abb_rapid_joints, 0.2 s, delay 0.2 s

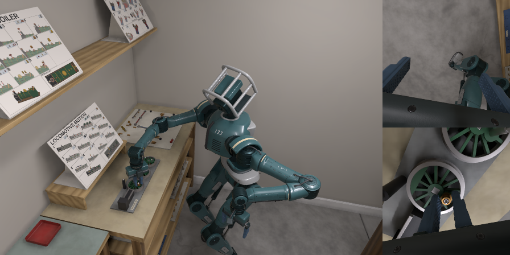R joints 83 5 -82 59 -100 93 -47, 552 -6 47, 1 -1 -100, -98 -19 0, 20. L joints 90 122 -100 141 -98 84 -135, 189 420 33, 0 0 -100, 42 -91 0, 110. Torso joints 356. Base. Camera 695 1104 1107, -31 -78 -54, -93 36 2
T_ROB_R: MoveAbsJ [82.8,4.8,-82.1,59.3,-100.4,92.8,-47.3], vmax, fine, tool0;
T_ROB_R: g_MoveTo 19.5;
T_ROB_L: MoveAbsJ [90.2,122.1,-100.4,141.4,-98.0,83.7,-135.3], vmax, fine, tool0;
T_ROB_L: g_MoveTo 110.0;
Set_torso [355.7];
Set_base [0.0,0.0,0.0];

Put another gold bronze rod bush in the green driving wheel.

T_ROB_R: MoveAbsJ [86.6,9.0,-79.9,65.2,-97.6,97.4,-45.8], vmax, fine, tool0;
T_ROB_L: MoveAbsJ [90.2,122.1,-100.3,141.5,-98.0,83.8,-135.2], vmax, fine, tool0;
Set_base [0.1,0.0,0.0];
